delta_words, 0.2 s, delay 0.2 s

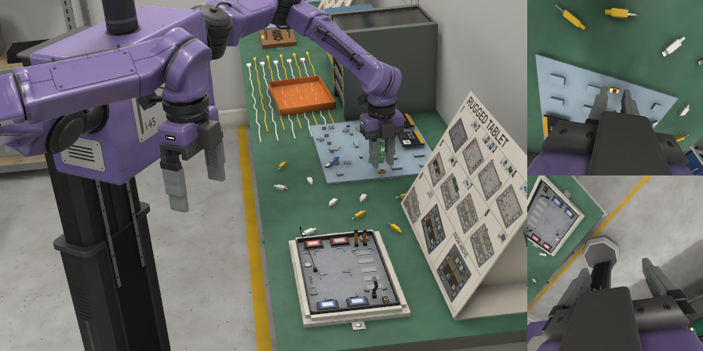R -148 549 1023, 0 100 0, -49 0 -87, 94. L 222 838 1632, 0 100 0, -98 0 -20, 27. Base. Camera 882, -4 46 88, 100 8 0

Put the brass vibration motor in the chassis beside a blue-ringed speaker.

R right 0 L right 1 down 21 near 1 tipaway 0 B500500500
